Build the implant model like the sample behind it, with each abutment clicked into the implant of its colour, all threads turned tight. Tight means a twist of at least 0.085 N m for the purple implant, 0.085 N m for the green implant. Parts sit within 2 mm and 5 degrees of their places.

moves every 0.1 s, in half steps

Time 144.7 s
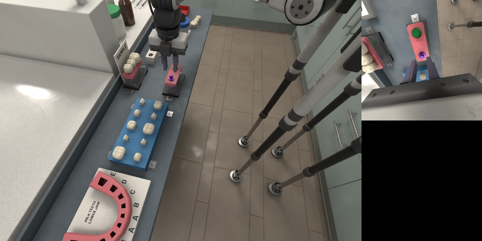C558 R489607373500600499598500478025e527559455

R503500510 B499505500
R503500514 B499507500
R505502518 B499509500
R505500522 B499511500
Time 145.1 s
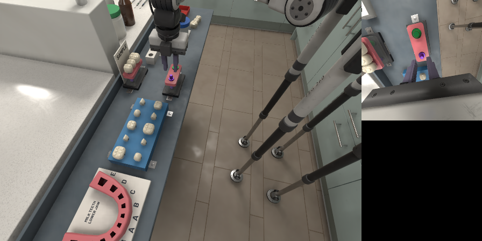C558 R490607373500600499598500478025e529559455

R505500527e518494515 B498513500
R506500528 B498515500
R507500530 B498516500
R508502532 B498517500
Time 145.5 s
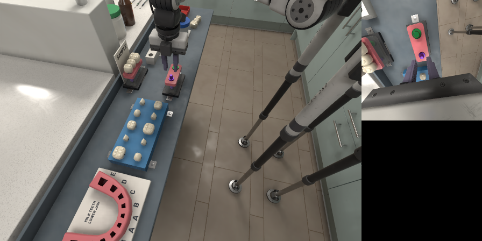C558 R490607373500600499598500478025e531559453

R507500533 B498517500
R509500534 B498517500
R508500532 B498516500
R507500530 B497515500
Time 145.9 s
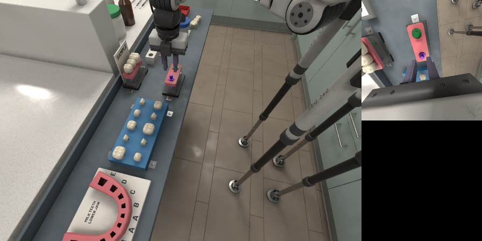C558 R489607373500600499598500478025e535560451

R506500528 B498514500
R507500526 B498513500
R505500522e518492513 B499511500
R502500517e515492510 B499509499
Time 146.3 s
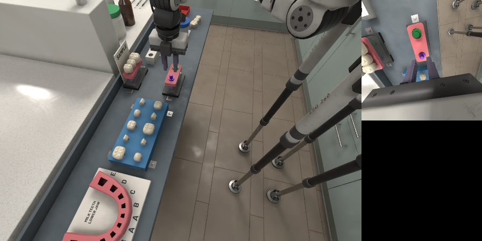C558 R489607373500600499598500478025e538560449

R503500514 B499507499
hold
R502500504 B500502501
hold
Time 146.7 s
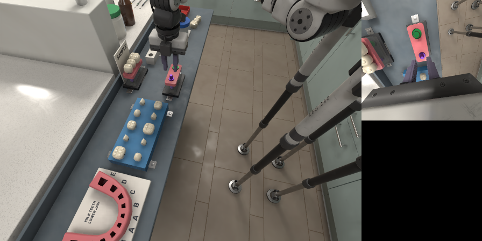C558 R489607373500600499598500478025e540560448

hold
hold
hold
R501478493500500500516
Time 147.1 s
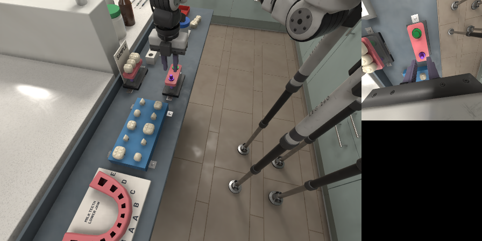C558 R489607373500600499598500478025e540560448

R497458479
R494458444
R491478409
R489492388e414480426
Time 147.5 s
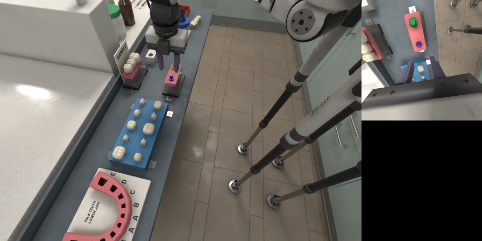C558 R488600363500600499598500478041e531556442

R489498383e418478420
R490498385500498500500
R490500385
R487498384
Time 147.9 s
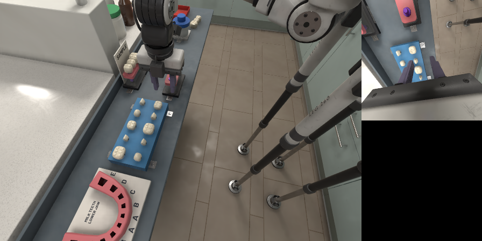C558 R486600340501600500598499479041e515553425

R489502383e441492405
R490500385e448490401
R490500385e454490395
R490500385e461492396
